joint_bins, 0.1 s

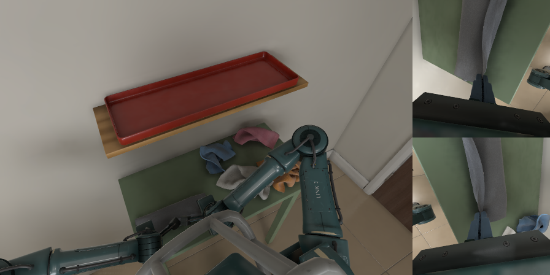R joints 112 32 -116 136 -115 74 18, 378 -100 41, 46 0 -89, 89 1 46, 2. L joints 106 32 -111 134 64 -78 17, 385 93 36, 46 1 -89, -89 0 -46, 2. Torso joints 251. Base. Camera 53 44 836, 60 -29 -75, -44 -90 -1

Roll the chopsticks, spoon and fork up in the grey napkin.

126 127 127 129 125 128 130 7 127 128 127 129 127 128 129 7 128 128 128 128
